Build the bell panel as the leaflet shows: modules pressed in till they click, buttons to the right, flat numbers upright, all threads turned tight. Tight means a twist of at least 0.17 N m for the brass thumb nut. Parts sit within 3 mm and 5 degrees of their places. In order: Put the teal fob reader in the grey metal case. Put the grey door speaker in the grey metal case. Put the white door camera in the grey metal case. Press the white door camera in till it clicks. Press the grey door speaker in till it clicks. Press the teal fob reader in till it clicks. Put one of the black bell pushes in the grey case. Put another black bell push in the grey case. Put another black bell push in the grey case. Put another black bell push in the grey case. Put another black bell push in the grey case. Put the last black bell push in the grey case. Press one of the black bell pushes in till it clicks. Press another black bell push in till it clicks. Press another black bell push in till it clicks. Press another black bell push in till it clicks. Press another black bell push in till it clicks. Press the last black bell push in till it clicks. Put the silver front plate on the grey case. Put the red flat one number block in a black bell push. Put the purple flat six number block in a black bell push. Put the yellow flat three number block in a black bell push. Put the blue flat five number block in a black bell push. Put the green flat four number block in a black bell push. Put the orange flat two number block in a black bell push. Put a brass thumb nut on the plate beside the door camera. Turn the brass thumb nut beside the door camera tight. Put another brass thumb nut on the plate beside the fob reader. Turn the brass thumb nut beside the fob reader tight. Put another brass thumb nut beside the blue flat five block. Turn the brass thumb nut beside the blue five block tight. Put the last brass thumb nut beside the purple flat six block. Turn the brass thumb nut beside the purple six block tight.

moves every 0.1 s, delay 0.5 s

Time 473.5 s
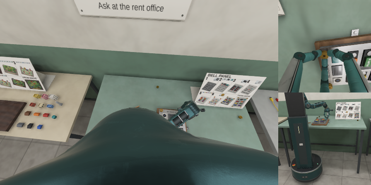C562 R589701311499600500430500429016t500482651i514508651m487507651e522644262 E493562

R500500500t500499500i501500500m499501500
Rt500499500i501501500
Rt500498499i501501499m498501499
Rt500498499i502501499
hold
R500499500t500501500m498501500
R500497500t500500501i502501501m496502501
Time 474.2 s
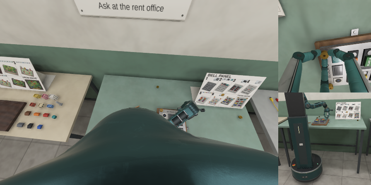C562 R589701311500600500430500429021t500479652i517510652m485509652e521644262 E493562

R501496500500489500500t500499501m496502501
R502496500499468501500t500498501i502501501
R502496499500452501500
R502497500501444500500t500499501
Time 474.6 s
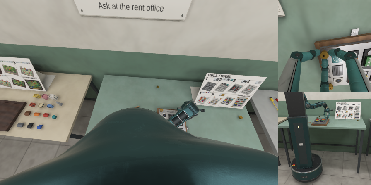C562 R589701311500600500430500429025t500477651i518511651m483510651e521644262 E493562

R502499500501441500500
R501499500500441500500
R501499500500441501500
R500500500500440501500
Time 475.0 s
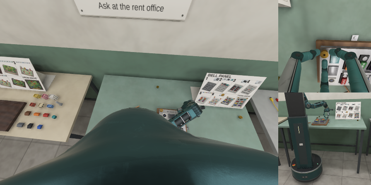C562 R589700311500600499453499412030t500477652i520512652m480512652e523643262 E493562

R501499501500441501500
R500499501500441501500
R500499500500441501500
R500500500500441501500
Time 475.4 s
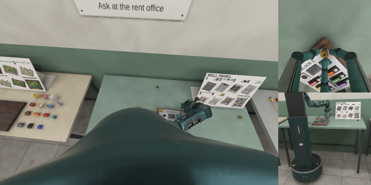C562 R589699311501600499533499406031t500476653i520512652m480512652e534639264 E493562

R500499501500441500500
R499499501500441500500
R499499500500441500500
R500499500499441500500
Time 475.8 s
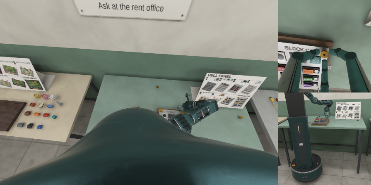C562 R589699311500600500593500463031t500476653i520512652m480512652e547628272 E493562

R500500500499441499500
R500501501500440499500
R499501501500441499500
R499500501500441499500
